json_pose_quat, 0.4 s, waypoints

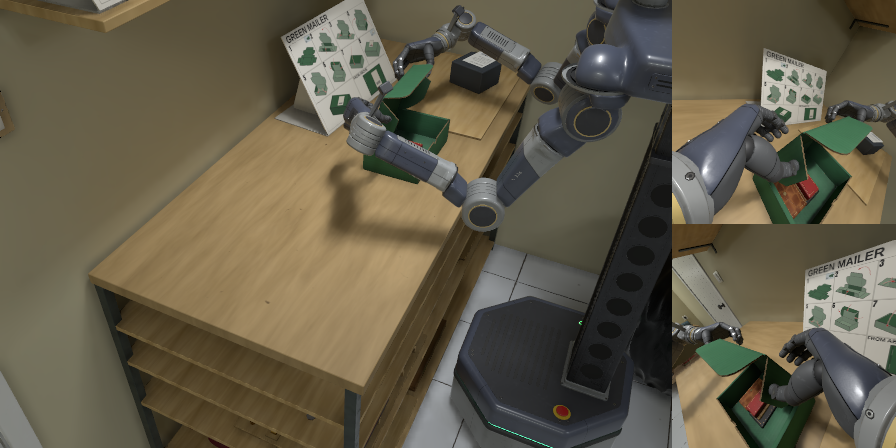R 551 -146 997, -19 86 -48, 95 28 12, 46, tips 15 16 125, 21 77 126, 4 77 125, -12 78 122, -28 80 110. L 557 93 1000, -21 -85 -48, -95 30 -12, 46, tips 15 -16 124, 21 -77 125, 4 -78 125, -12 -78 122, -28 -80 109. Base. Camera 68 1361 1762, 33 -70 -64, -90 -43 0
{"right": {"position": [0.551, -0.146, 0.997], "rotation": [0.374, -0.493, -0.705, -0.346], "gripper": 0.046, "thumb": [0.015, 0.016, 0.125], "index": [0.021, 0.077, 0.126], "middle": [0.004, 0.077, 0.125], "ring": [-0.012, 0.078, 0.122], "little": [-0.028, 0.080, 0.110]}, "left": {"position": [0.557, 0.093, 1.000], "rotation": [0.379, 0.482, -0.711, 0.344], "gripper": 0.046, "thumb": [0.015, -0.016, 0.124], "index": [0.021, -0.077, 0.125], "middle": [0.004, -0.078, 0.125], "ring": [-0.012, -0.078, 0.122], "little": [-0.028, -0.080, 0.109]}, "base": [0.000, 0.000, 0.000]}

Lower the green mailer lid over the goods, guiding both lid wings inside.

{"right": {"position": [0.532, -0.128, 0.992], "rotation": [0.301, -0.422, -0.776, -0.360], "gripper": 0.045, "thumb": [0.015, 0.017, 0.125], "middle": [0.004, 0.078, 0.125]}, "left": {"position": [0.537, 0.076, 0.994], "rotation": [0.310, 0.409, -0.781, 0.356]}}
